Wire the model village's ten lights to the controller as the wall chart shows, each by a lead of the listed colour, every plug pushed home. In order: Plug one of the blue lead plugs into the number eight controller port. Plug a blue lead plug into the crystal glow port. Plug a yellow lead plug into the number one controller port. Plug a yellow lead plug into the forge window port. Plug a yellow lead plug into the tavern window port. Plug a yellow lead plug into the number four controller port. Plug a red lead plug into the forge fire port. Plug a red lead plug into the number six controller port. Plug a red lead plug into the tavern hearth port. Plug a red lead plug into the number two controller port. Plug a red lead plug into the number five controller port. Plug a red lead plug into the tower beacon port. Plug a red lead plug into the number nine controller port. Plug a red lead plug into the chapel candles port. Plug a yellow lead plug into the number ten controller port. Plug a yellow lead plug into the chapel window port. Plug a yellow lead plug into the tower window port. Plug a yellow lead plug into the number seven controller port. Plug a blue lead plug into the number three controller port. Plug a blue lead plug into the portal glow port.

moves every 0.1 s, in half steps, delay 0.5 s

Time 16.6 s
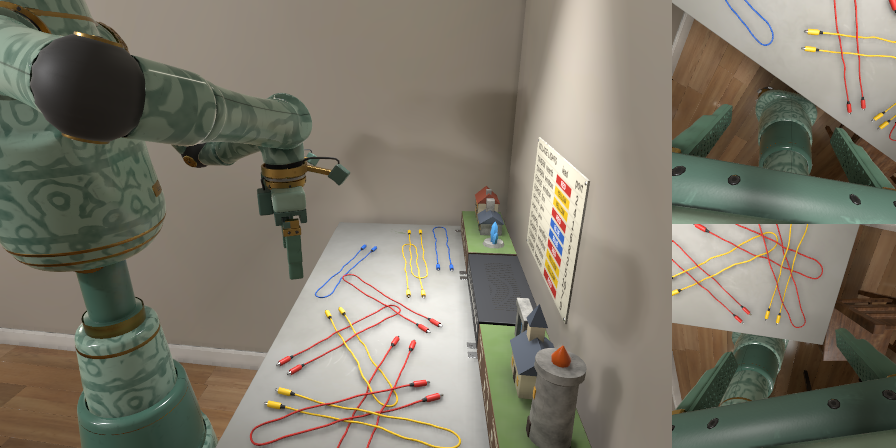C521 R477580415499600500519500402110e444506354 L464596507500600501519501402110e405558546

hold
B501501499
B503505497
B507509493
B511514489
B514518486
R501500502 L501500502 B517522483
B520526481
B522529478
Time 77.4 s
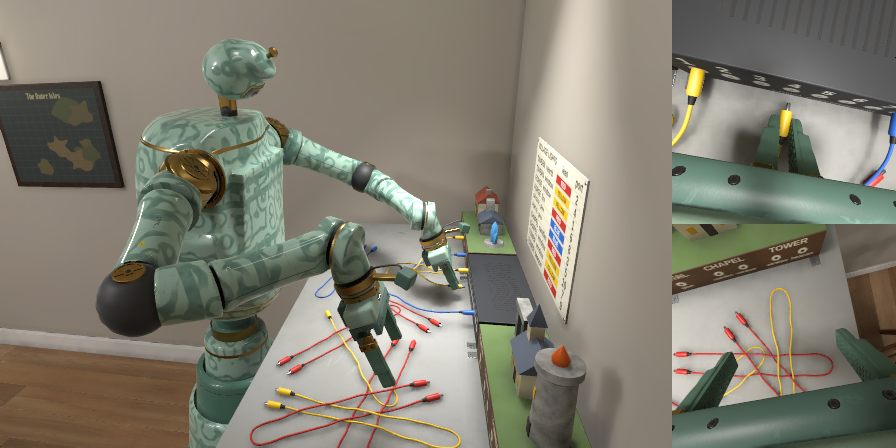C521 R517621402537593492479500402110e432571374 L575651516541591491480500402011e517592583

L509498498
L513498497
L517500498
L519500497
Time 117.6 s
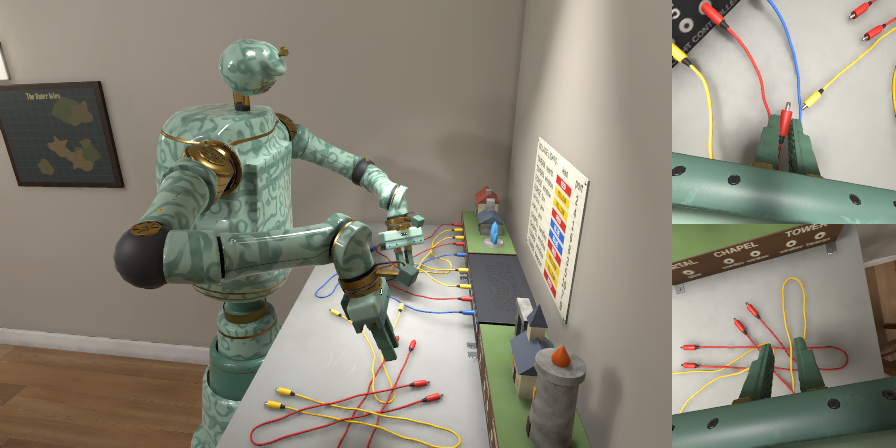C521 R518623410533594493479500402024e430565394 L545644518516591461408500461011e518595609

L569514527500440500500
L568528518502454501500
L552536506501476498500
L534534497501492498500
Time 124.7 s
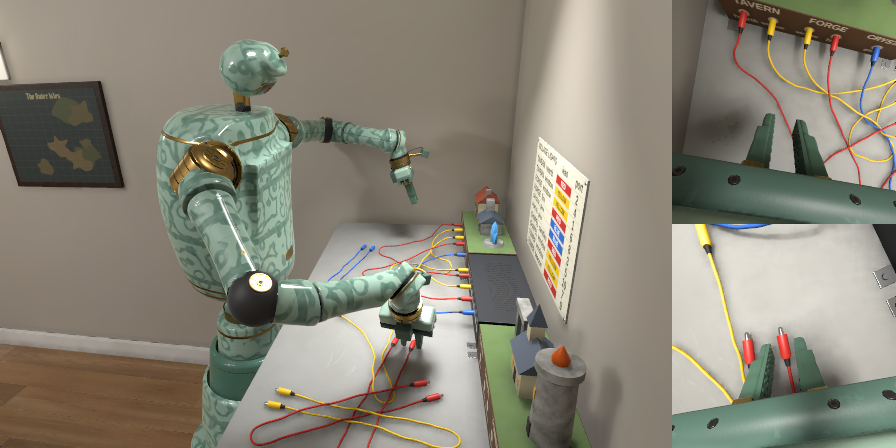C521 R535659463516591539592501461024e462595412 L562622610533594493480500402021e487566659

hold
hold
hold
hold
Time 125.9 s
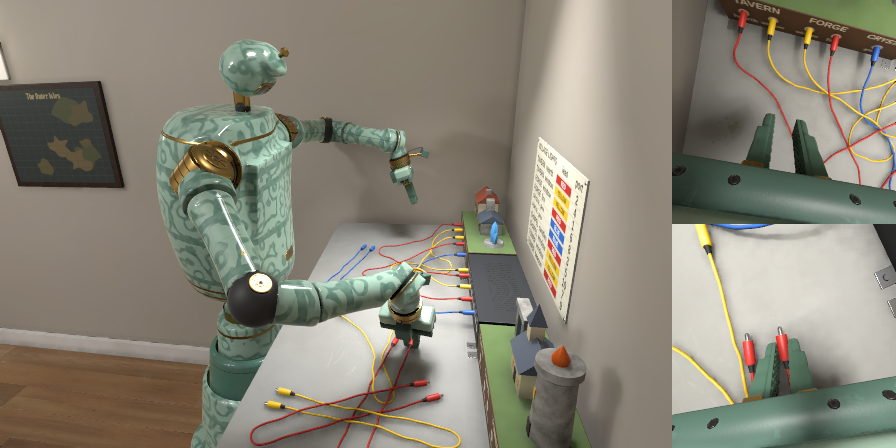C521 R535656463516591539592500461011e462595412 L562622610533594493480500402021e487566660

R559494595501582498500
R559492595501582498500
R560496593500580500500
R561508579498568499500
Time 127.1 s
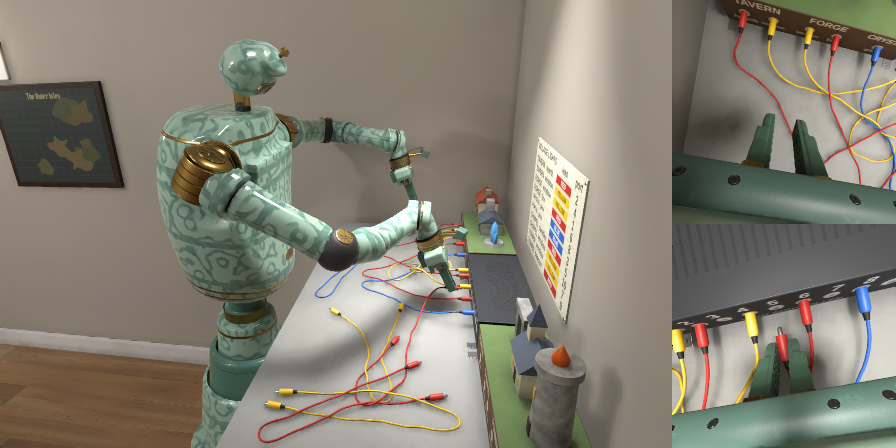C521 R570650509541591492480500402011e495596461 L562622610533594493480500402021e487566659

hold
R507500498
R513498497
R515498498
R511498499
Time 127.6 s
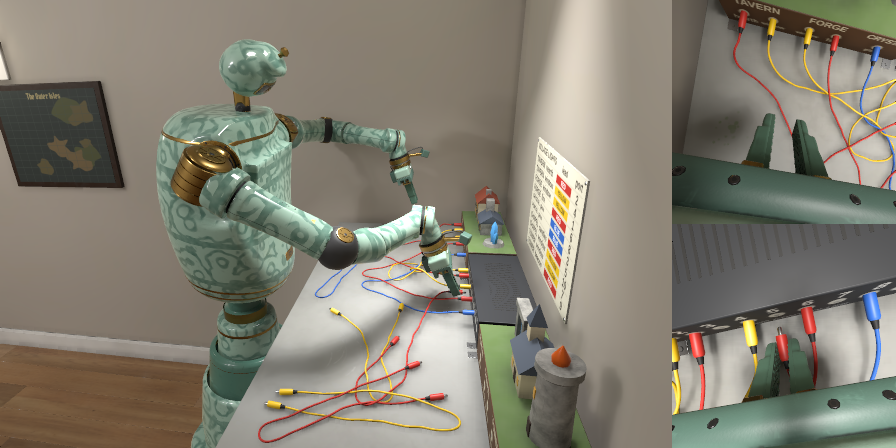C521 R572652508541591492480500402011e495596464 L562622610533594493480500402021e487566660

R509498498
R509498498
R511500497
R516500496
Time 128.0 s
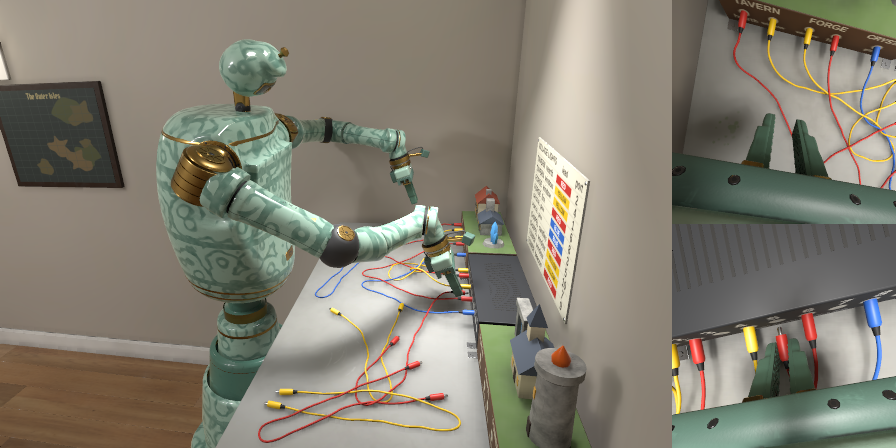C521 R574653508541591492480500402011e496596465 L562622610533594493480500402021e487566660

R518500495
R521500493
R520500495
R514500495
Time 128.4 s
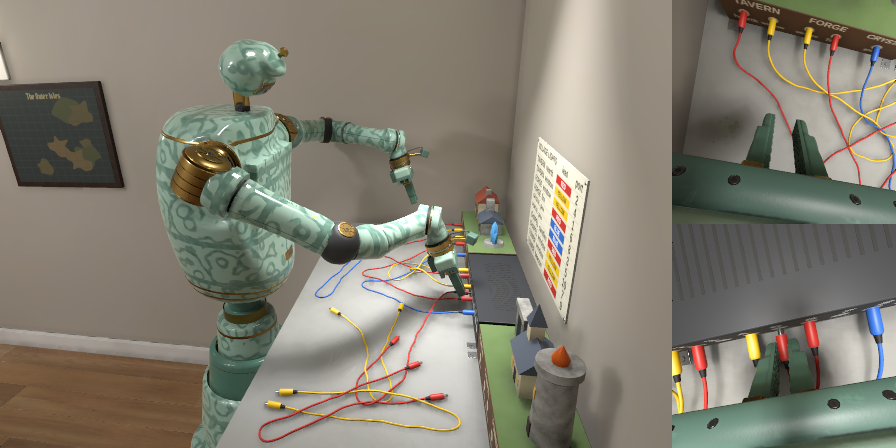C521 R575652507541591492480500402011e497595466 L562622610534594493480500402021e487566659

R507500498
R499500498
R496500499
hold
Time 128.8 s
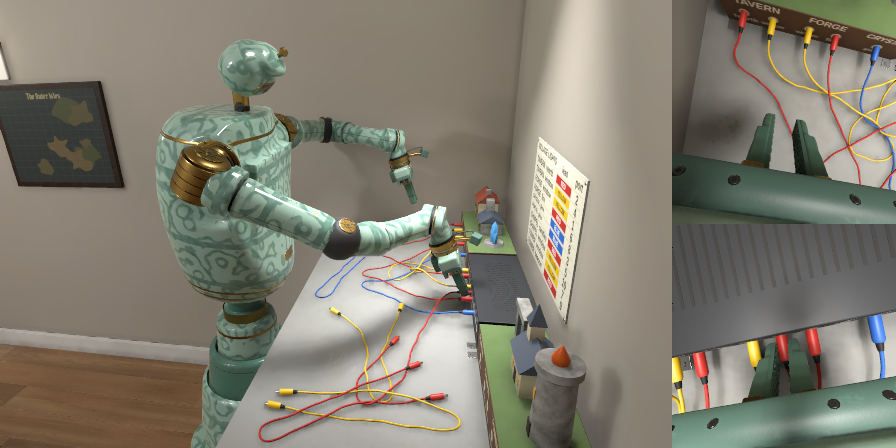C521 R577652507540591492480500402011e498593468 L562622610534594493480500402021e487566659

hold
hold
hold
R496500499500500500510
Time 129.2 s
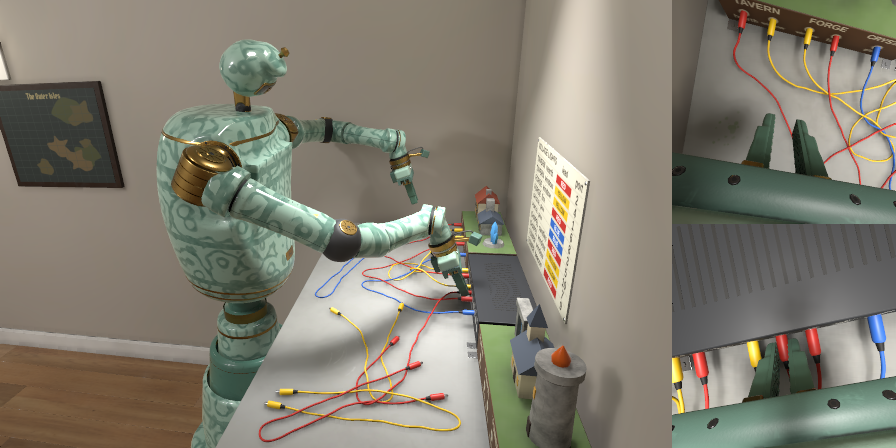C521 R577652507541591492480500402011e497594468 L562622610533594493480500402021e487566660

hold
R498498499
hold
R494482500 L497498487
R484456498 L491498464
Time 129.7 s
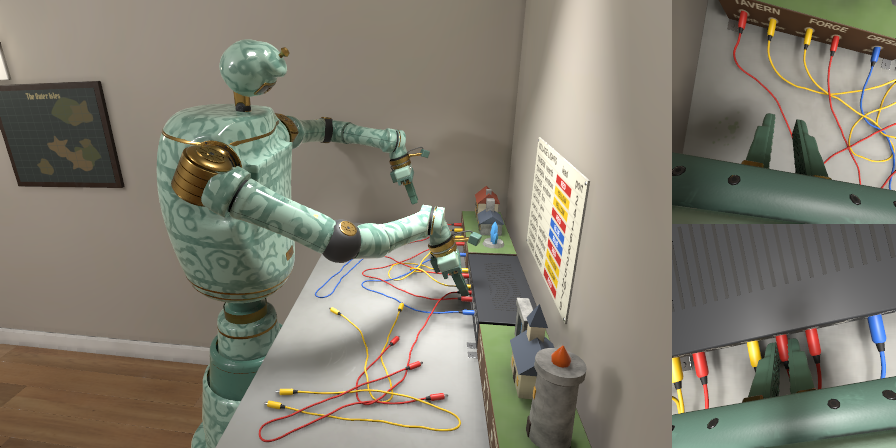C521 R577653507542591492480501402011e497594467 L562622610533594493480500402021e487566659

R474448474500498500500e496492447 L485496440
R462464436500494500500e481500410 L483494425
R454486404499490502500 L485494427
R453502392499488502500 L487496442
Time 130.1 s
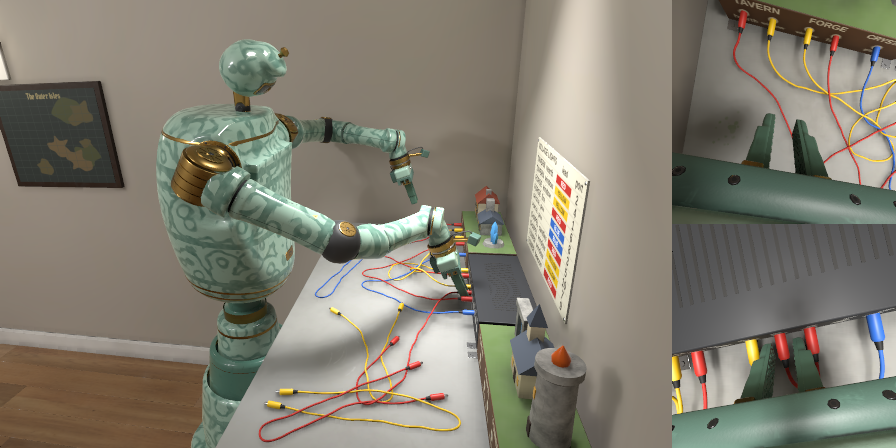C521 R577653507541591492480501402021e497594467 L562622610533594493480500402021e487566659

R455508390500488500500 L491496464
R455510392500488500500 L495498486
R455508392499488502500
R457508393499488502500
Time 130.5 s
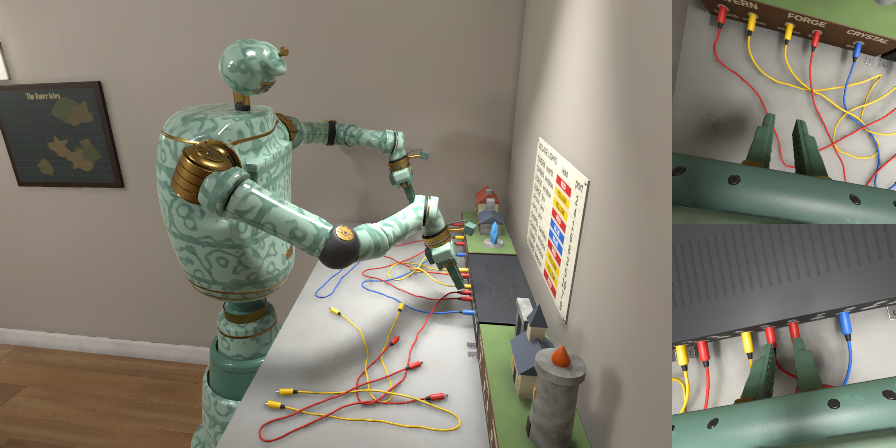C521 R571644501542590493482501402021e495594455 L560621599534594493480500402021e492569656

R455510390499488502500
R455510392500488500500
R457508393500488500500
R457508393500488500500
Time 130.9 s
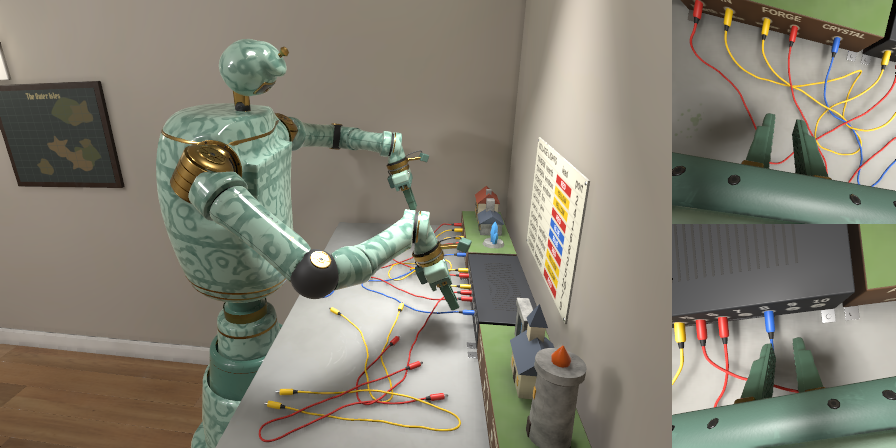C521 R562645478543590497491501400021e483596432 L558621591534594493480500402021e496572653

R458506395500488500500
R460506398500490500500
R464506411499490502500e451468466
R471504432500492500500
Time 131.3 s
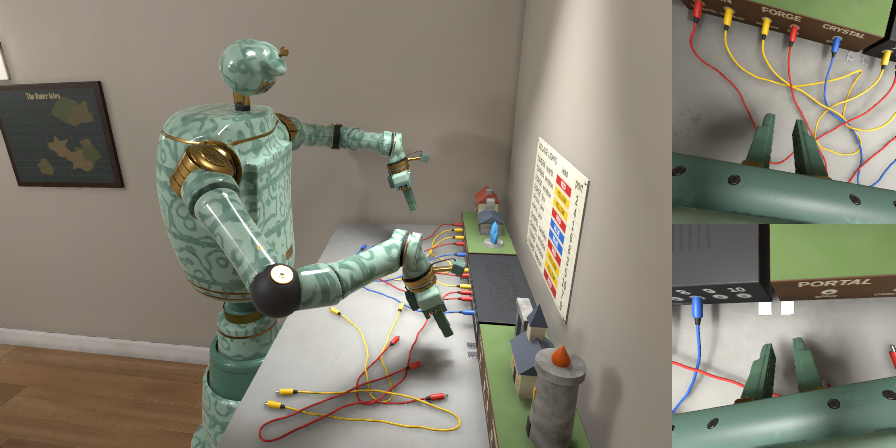C521 R552647455543590501500500400021e468594415 L558621591533594493480500402021e496572653

R482502460500496500500
R493500481
hold
hold
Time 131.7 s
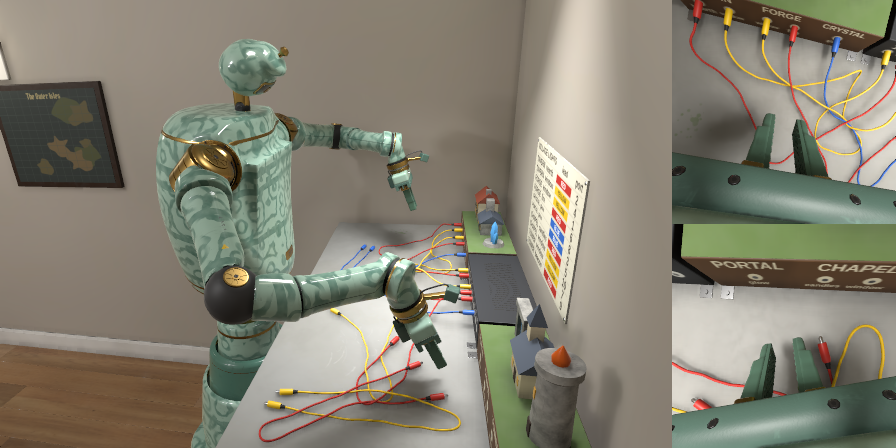C521 R543649432542590504509500400021e453588404 L558621591533594493480500402021e496572653

hold
hold
R501522502500500500497
R505540504
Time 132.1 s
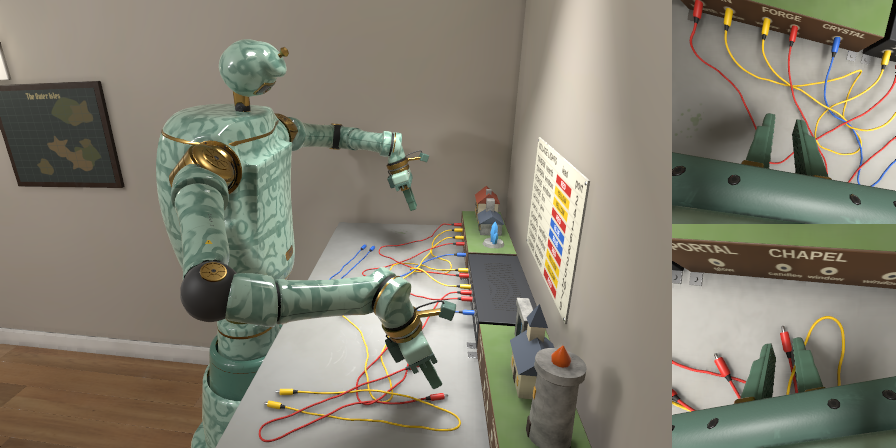C521 R539649422542591506513500401021e448584401 L558621591533594493480500402021e496572653

R505544504
R502534501
R498526501
R500518500
R500512500
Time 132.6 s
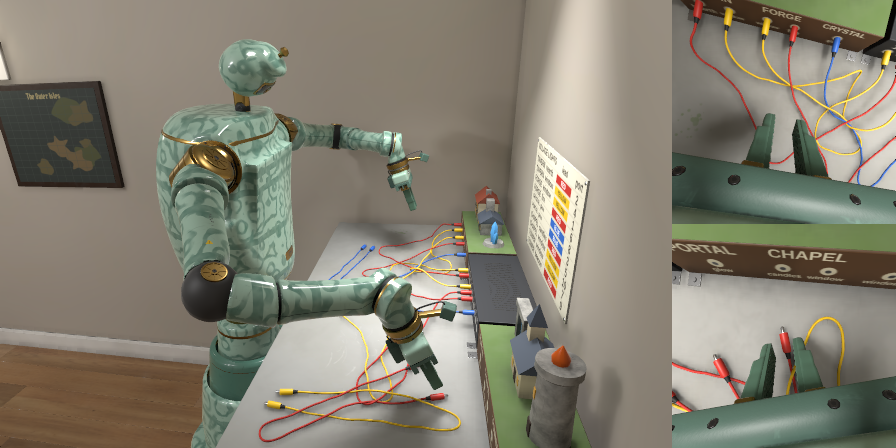C521 R540651422542591506513500401018e448585401 L558621591533594493480500402021e496572653

R500504500500500500482
hold
hold
hold
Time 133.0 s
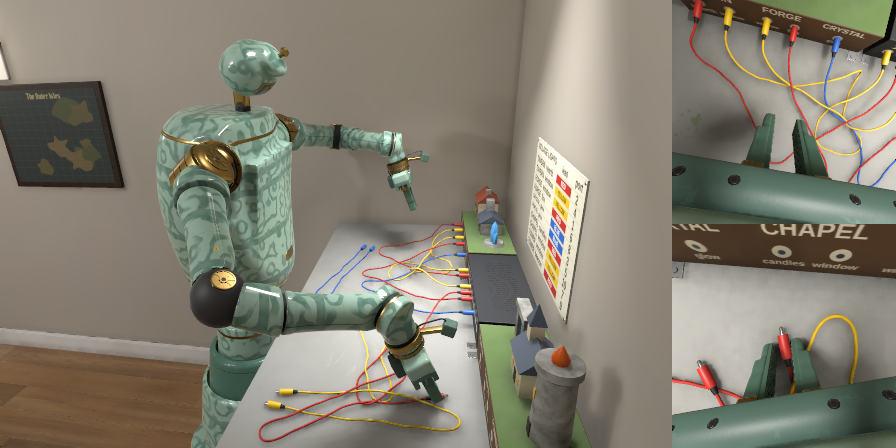C521 R540659423542591506513501401018e449589403 L558621591533594493480500402021e496572653

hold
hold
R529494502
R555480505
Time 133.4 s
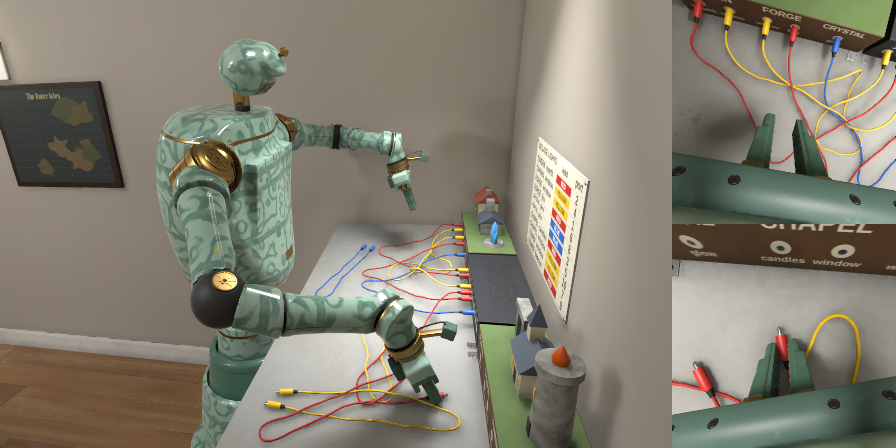C521 R540660423542591506513500401011e450589404 L558621591533594493480500402021e496572653

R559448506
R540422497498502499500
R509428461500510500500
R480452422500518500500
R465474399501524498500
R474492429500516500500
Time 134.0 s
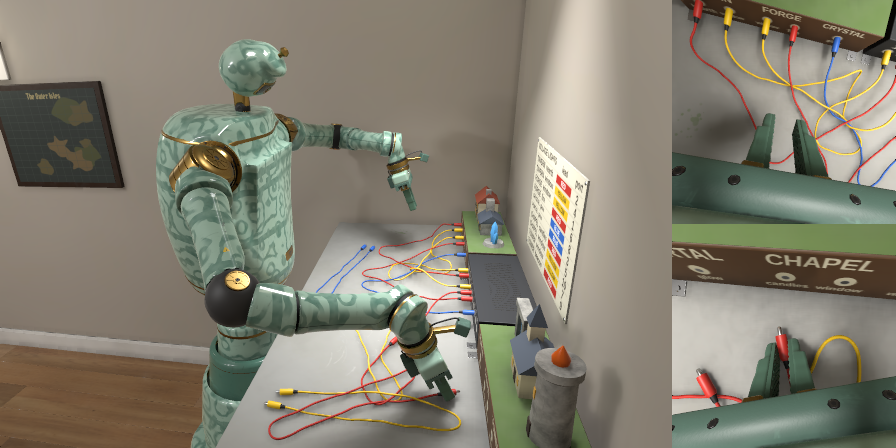C521 R548657423541591506513501401012e455590406 L558621591533594493480500402021e496572653

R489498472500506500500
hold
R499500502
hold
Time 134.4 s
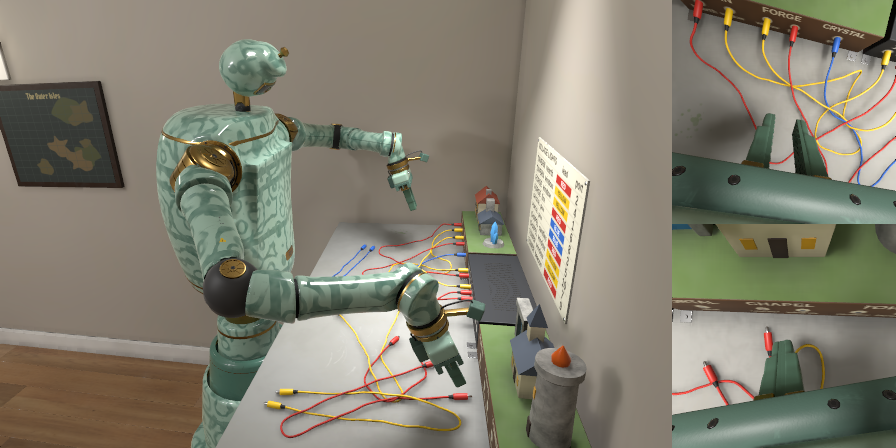C521 R549644412542591502504500400000e455585403 L558621591533594493480500402021e496572653

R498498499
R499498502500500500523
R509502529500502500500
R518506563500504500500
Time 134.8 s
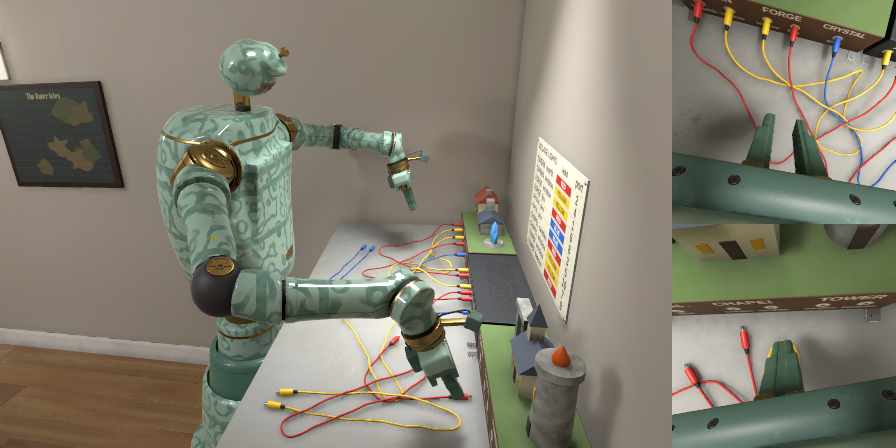C521 R546644406542591500499500400000e451583401 L558621591533594493480500402021e496572653

R521506574500504500500
R519506565500504500500
R511504542
hold
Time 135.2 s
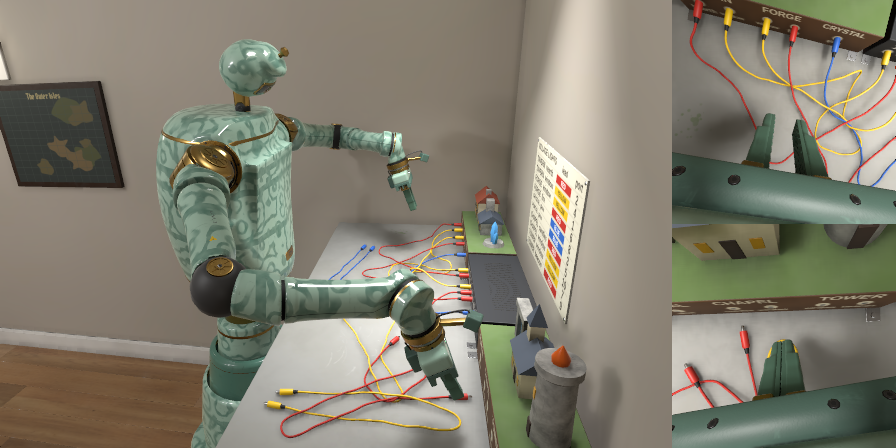C521 R546644406542591499498500400015e451583401 L558621591533594493480500402021e496572653

hold
hold
R502526501
R504552501
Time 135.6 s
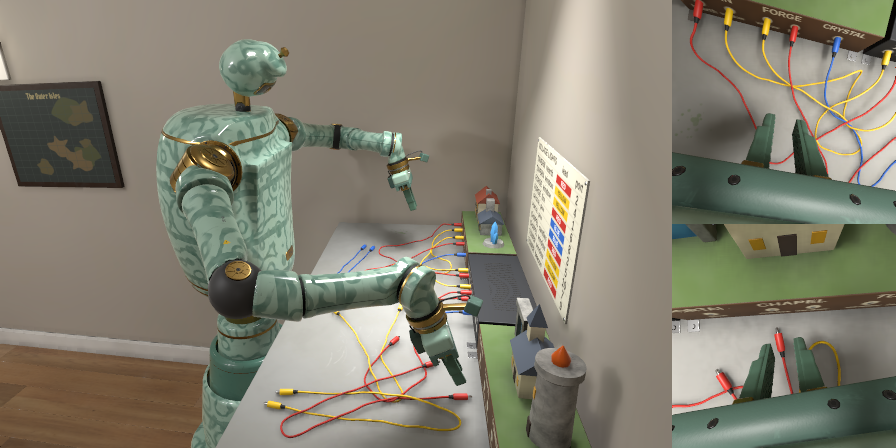C521 R551646421542591498495500400023e457586405 L558621591533594493480500402021e496572653

R504560501
R504552501
R502538501
R499524502
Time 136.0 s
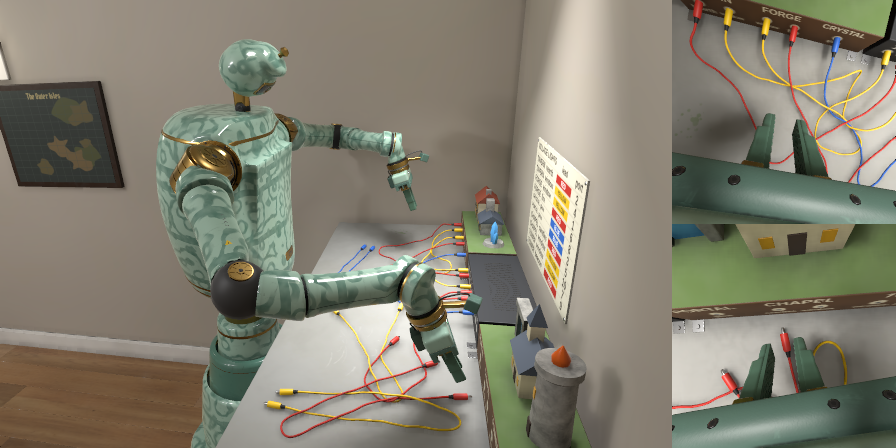C521 R551646421542591498495500400023e458586405 L558621591533594493480500402021e496572653

R498512499
hold
hold
R498502499500500500477
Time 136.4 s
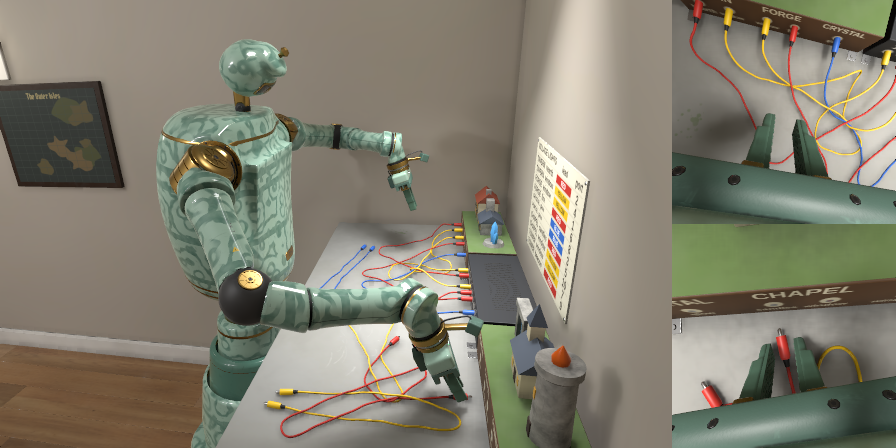C521 R552658422542591499496501400023e459591408 L558621591533594493480500402021e496572653

hold
hold
hold
hold
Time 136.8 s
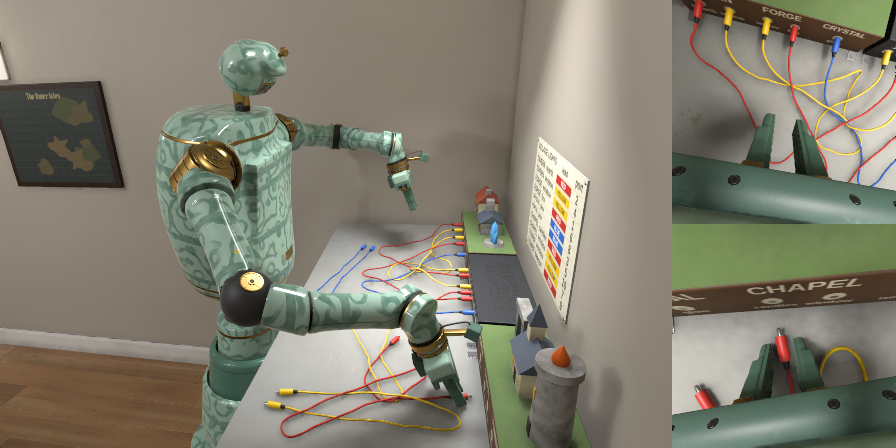C521 R552660422543590498495500400023e459593409 L558621591533594493480500402021e496572653

hold
R498472499
R498440493
R487428463500504500500
R475438431500508500500
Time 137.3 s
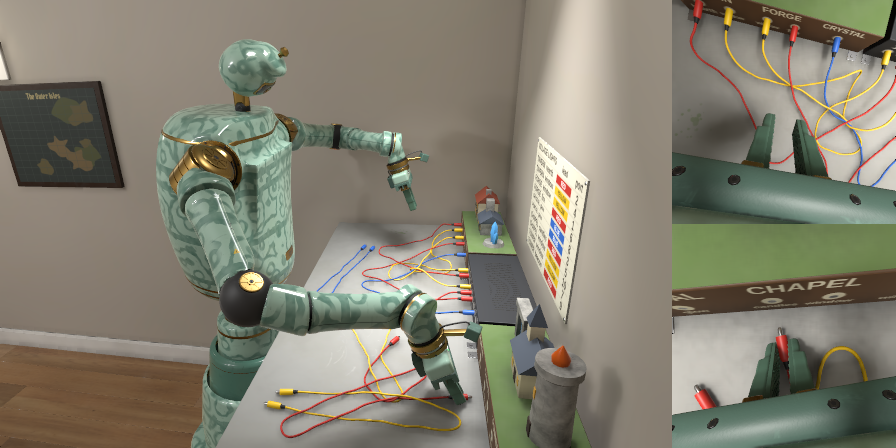C521 R552660422543590498495500400011e459593409 L558621591533594493480500402021e496572653

R468462404500512500500
R465482393500512500500
R462490390500512500500
R465494393500512500500
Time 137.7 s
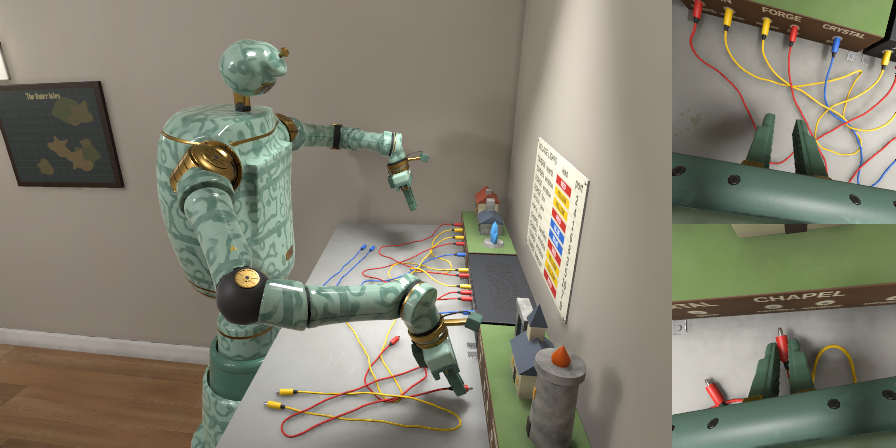C521 R551652420543590498495500400011e458590408 L558621591533594493480500402021e496572653

R482510406500510500500
R502526426498508499500
R518534457498506499500
R526534482
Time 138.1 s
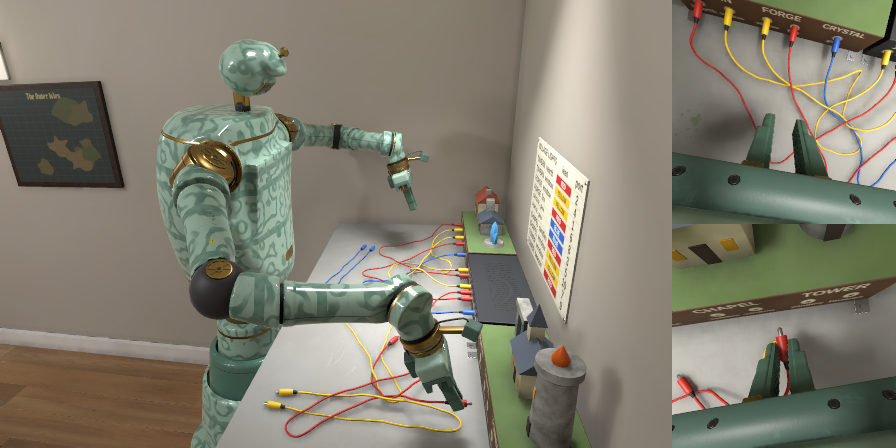C521 R545646400542590495487500401011e451584401 L558621591533594493480500402021e496572653

R518522497
hold
hold
hold
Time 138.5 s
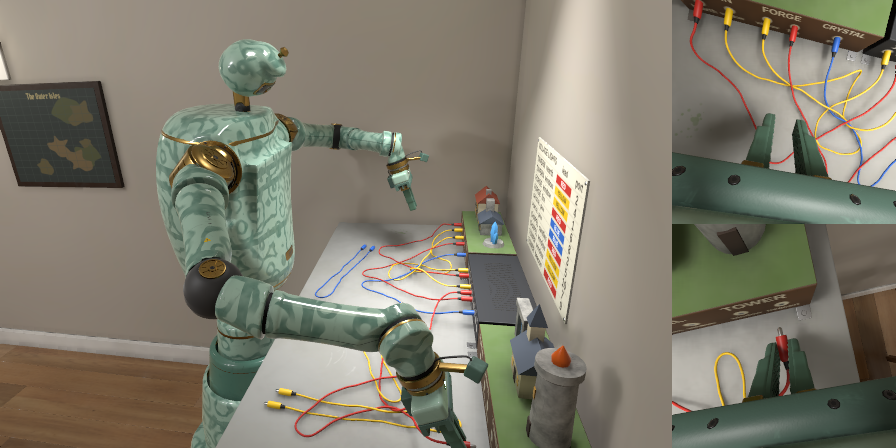C521 R542649381542591492480500402011e449583401 L558621591533594493480500402021e496572653

R508500502
R512498501
R512498501
R508498500
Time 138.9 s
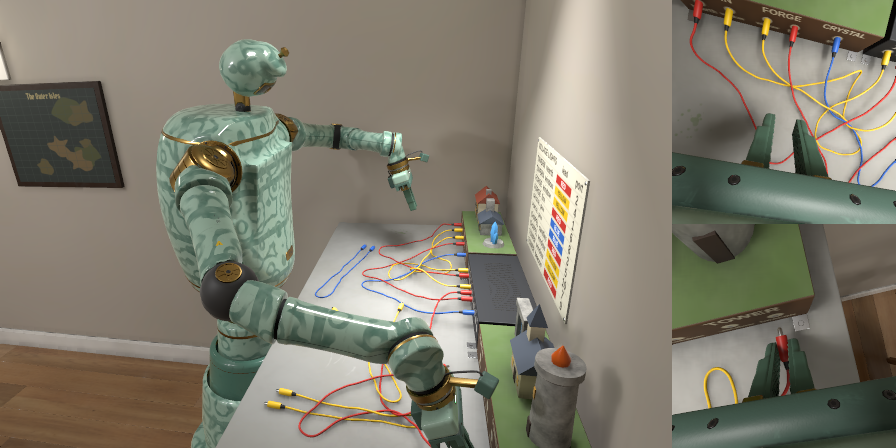C521 R545653380542590491479500402011e454586404 L558621591533594493480500402021e496572653

R506498500
R507498498
R509500498
R509500498
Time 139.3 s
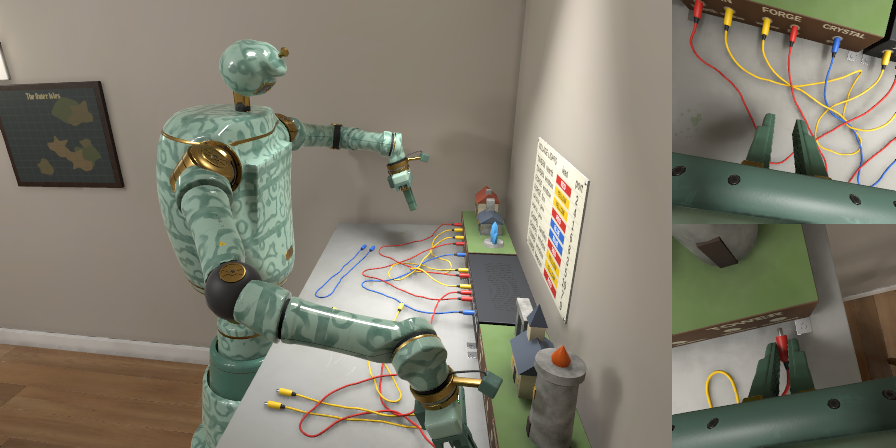C521 R547653380542590491479500402011e455586404 L558621591533594493480500402021e496572653

hold
R504498501
hold
hold
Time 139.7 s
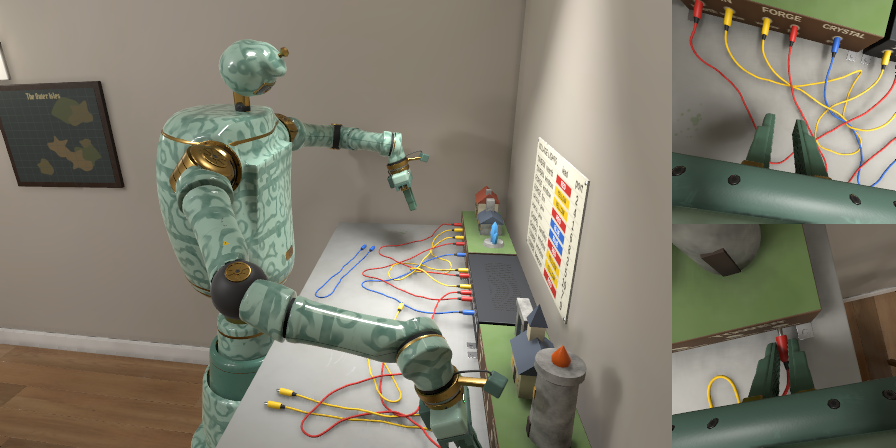C521 R549653380542590491480500402011e458586405 L558621591533594493480500402021e496572653

hold
R510498501
R515498498
R519498499
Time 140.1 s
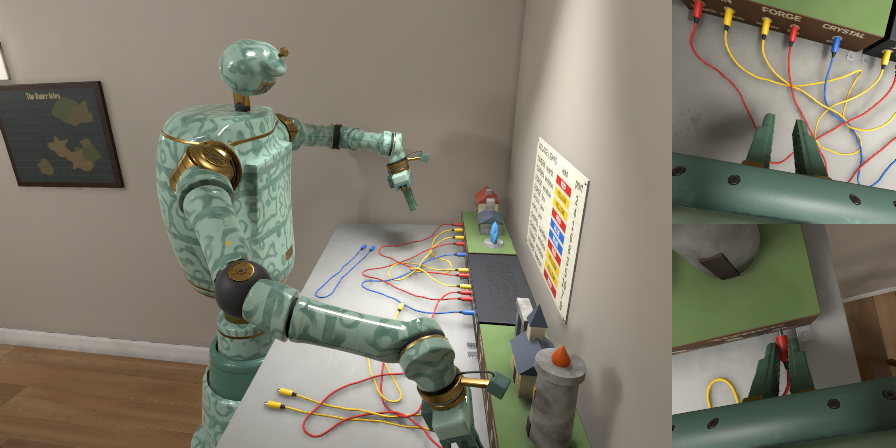C521 R549653380541591491479500402011e459587406 L558621591533594493480500402021e496572653

R521498498
R521498498
hold
R506498500
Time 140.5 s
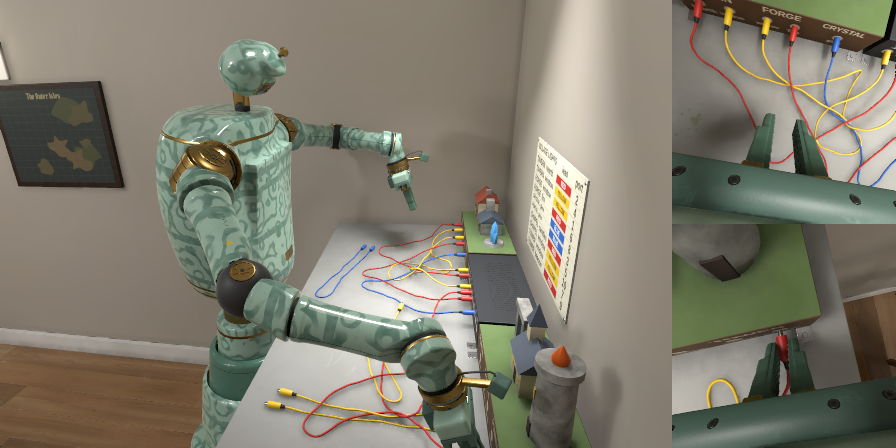C521 R549653380541591491479500402011e459587406 L558621591534594493480500402021e496572653

R499498502
R497498503
hold
hold
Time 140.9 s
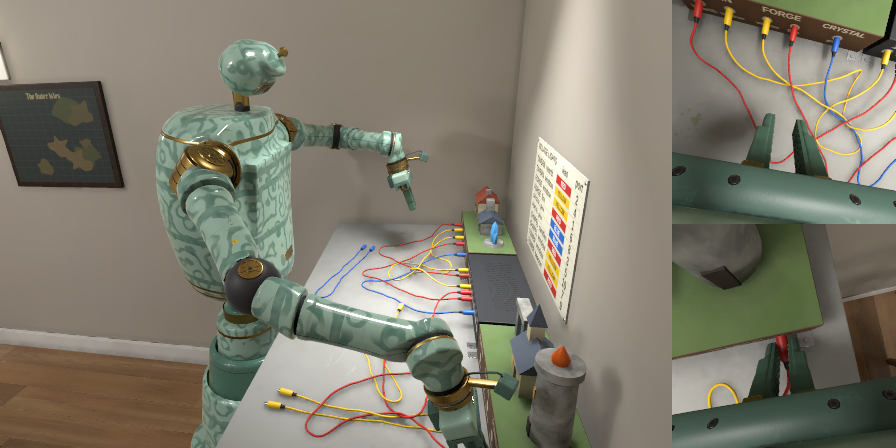C521 R551653379540591491480500402011e463587408 L558621591534594493480500402021e496572653

hold
hold
R497498503502498501510
hold
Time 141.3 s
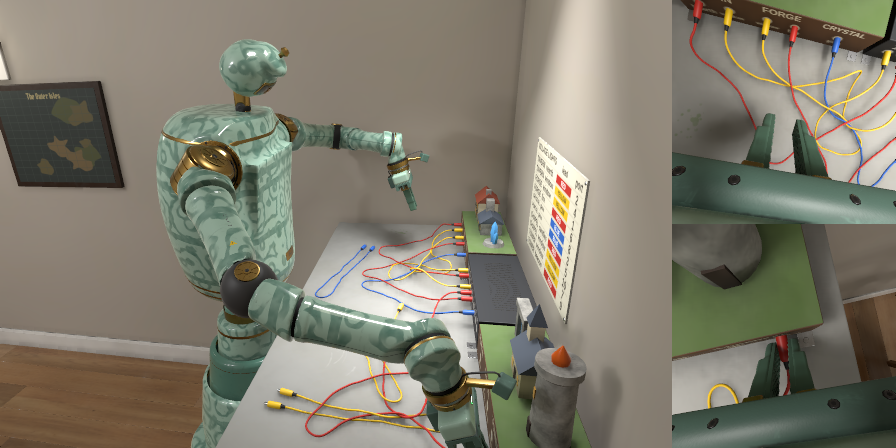C521 R551653379542590491479499402011e461587407 L558621591533594493480500402021e496572653

hold
hold
R500498500
R494476507
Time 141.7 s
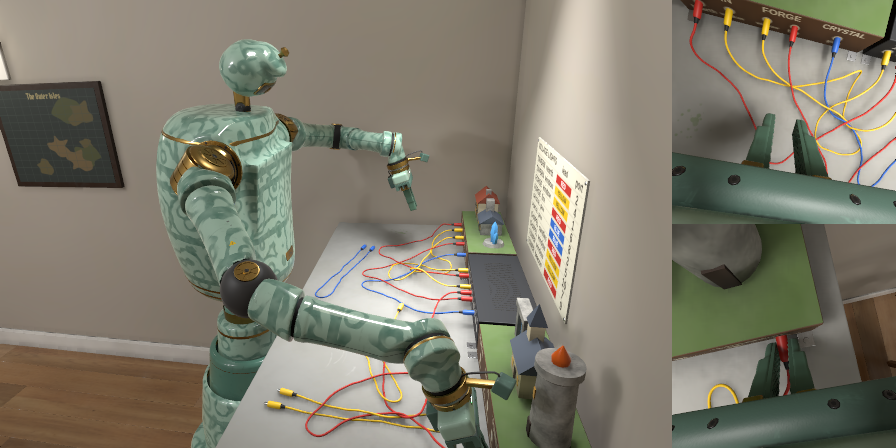C521 R551653379542590491479500402011e461587407 L558621591533594493480500402021e496572653

R483446516500498500500e466470472
R482446549500492500500
R489470594500486500500
R496492621500482500500
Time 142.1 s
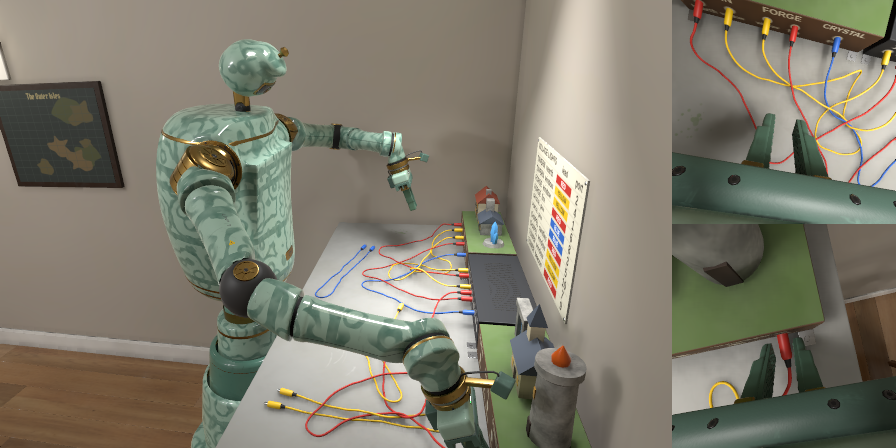C521 R551653380541591492480500402021e461587407 L558621591533594493480500402021e496572653

R498502628500482500500
R498506628502482501500
R498508630501480502500
R500508629499480502500
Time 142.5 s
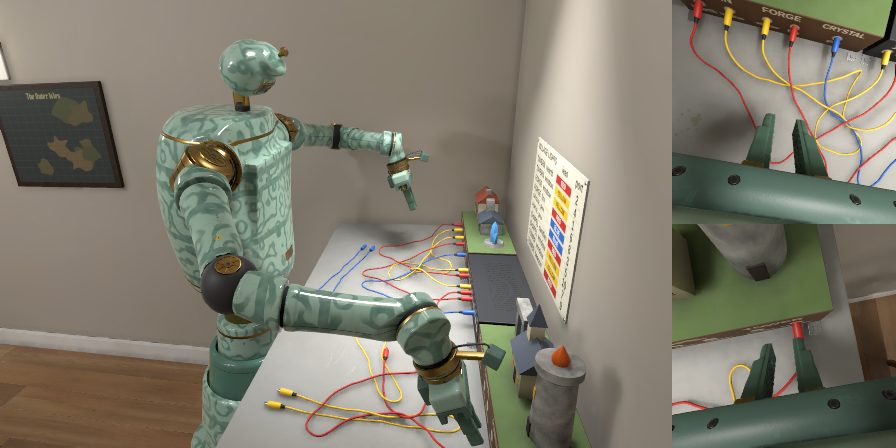C521 R548644387542590493483500401021e455583403 L558621591534594493480500402021e496572653

R502506623500482500500
R501504604502484501500
R497502578502488501500
R498502545500492500500
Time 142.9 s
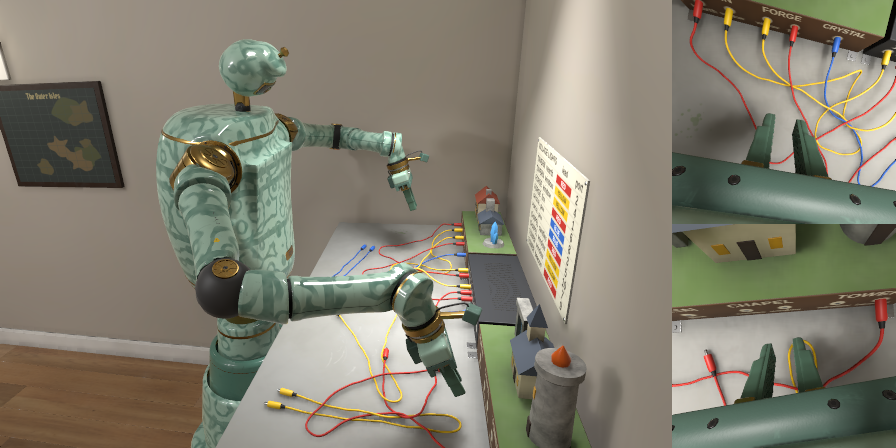C521 R547644414543590498497500400021e453584402 L558621591533594493480500402021e496572653

R499500518
hold
hold
R502526501502502501500
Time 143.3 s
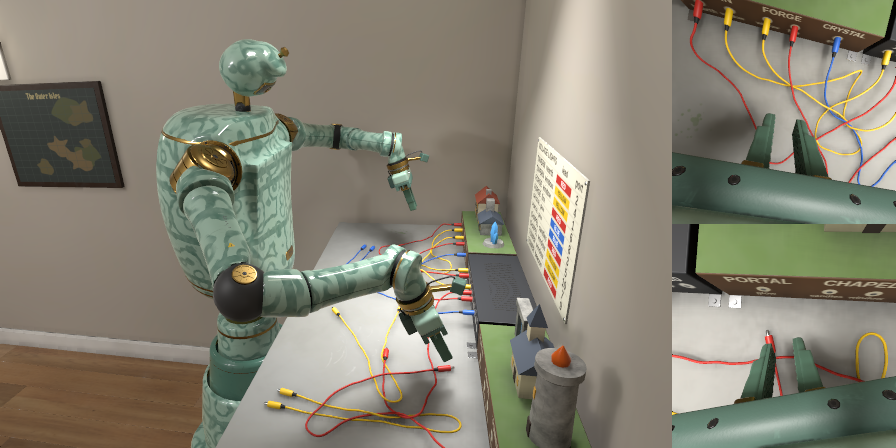C521 R548646438542591504509500400021e458588406 L558621591533594493480500402021e496572653

R504552499
R504558499500502500500
R502550499
R502536501
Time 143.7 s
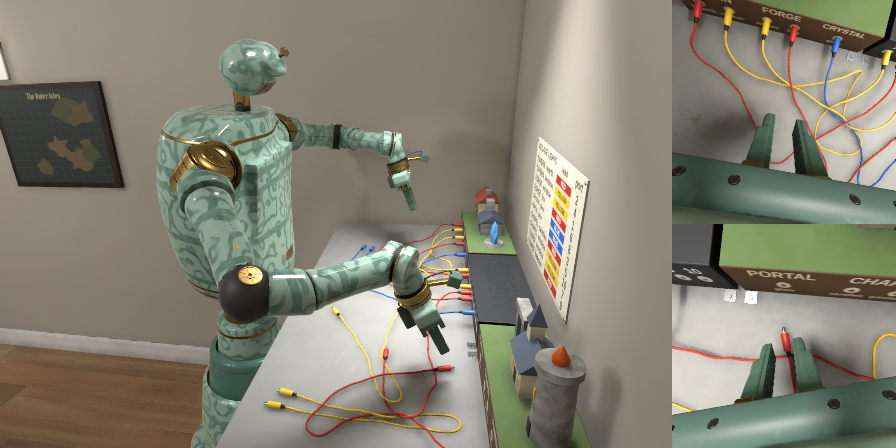C521 R547646442542591504512499401021e460590408 L558621591533594493480500402021e496572653

R500526500
R499512502
R498504501
hold
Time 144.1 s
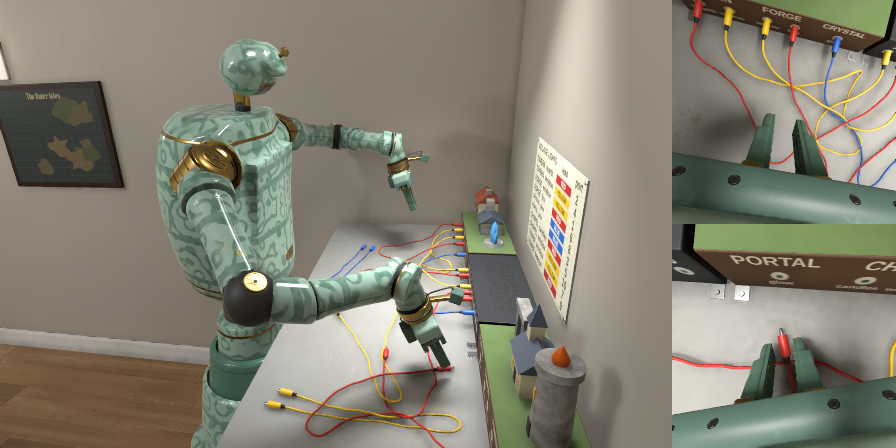C521 R548656442542591504510500401021e460593410 L558621591533594493480500402021e496572653

hold
R500502500500500500479
hold
hold
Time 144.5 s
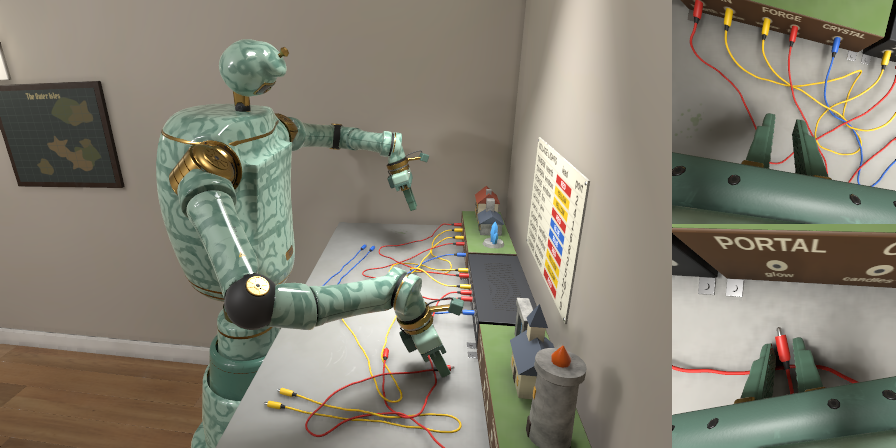C521 R549660443542591504510500401021e460596412 L558621591533594493480500402021e496572653

hold
hold
hold
R527490501e525492509
R553472504
